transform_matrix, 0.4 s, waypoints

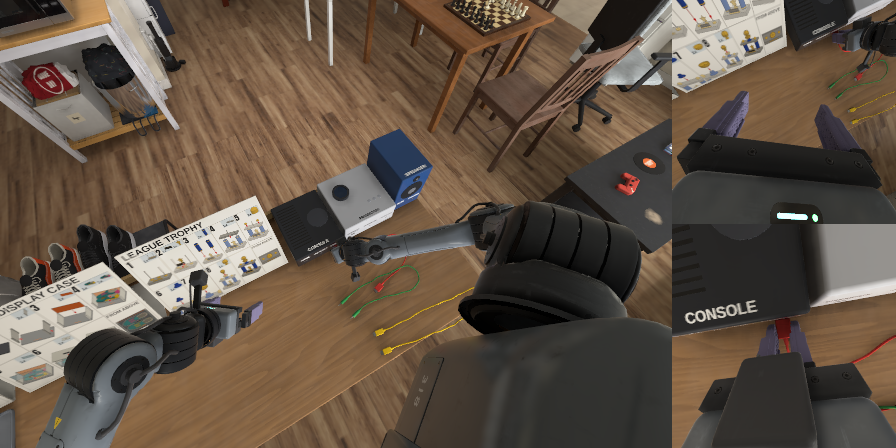R 356 -370 48, 39 -24 -89, -52 -85 0, 20. L 441 -32 336, 10 -42 -90, -92 -39 7, 94. Base. Camera 190 -54 980, 22 -38 -90, -87 -50 0
right matrix: 0.758 -0.522 0.391 0.356 -0.464 -0.853 -0.238 -0.370 0.458 -0.001 -0.889 0.048; gripper: 0.020
left matrix: 0.378 -0.920 0.105 0.441 -0.823 -0.386 -0.416 -0.032 0.423 0.071 -0.903 0.336; gripper: 0.094
base: 0.000 0.000 0.000

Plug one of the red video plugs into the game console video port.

right matrix: 0.745 -0.529 0.406 0.356 -0.464 -0.849 -0.254 -0.370 0.479 0.000 -0.878 0.048; gripper: 0.037
left matrix: 0.378 -0.920 0.106 0.443 -0.823 -0.386 -0.417 -0.033 0.425 0.070 -0.903 0.337
base: 0.000 0.000 -0.001
